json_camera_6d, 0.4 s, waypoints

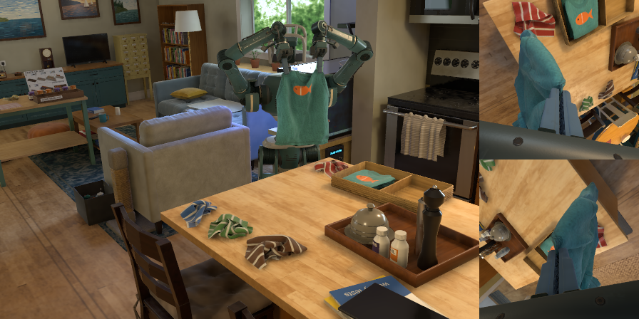R 217 -407 2210, 16 98 -9, -7 10 99, 3. L 373 -414 2216, -1 99 -11, 6 -11 -99, 3. Base. Camera 843, -5 -94 -33
{"right": {"position": [0.217, -0.407, 2.210], "rotation": [-0.984, 0.156, -0.084, -0.068, 0.104, 0.992], "gripper": 0.003}, "left": {"position": [0.373, -0.414, 2.216], "rotation": [0.998, 0.020, 0.055, 0.057, -0.113, -0.992], "gripper": 0.003}, "base": [0.000, 0.000, 0.000]}

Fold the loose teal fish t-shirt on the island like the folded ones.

{"right": {"position": [0.216, -0.406, 2.210], "rotation": [-0.984, 0.156, -0.084, -0.068, 0.104, 0.992], "gripper": 0.003}, "left": {"position": [0.373, -0.414, 2.216], "rotation": [0.998, 0.019, 0.055, 0.057, -0.112, -0.992], "gripper": 0.001}, "base": [0.020, -0.049, 0.054]}
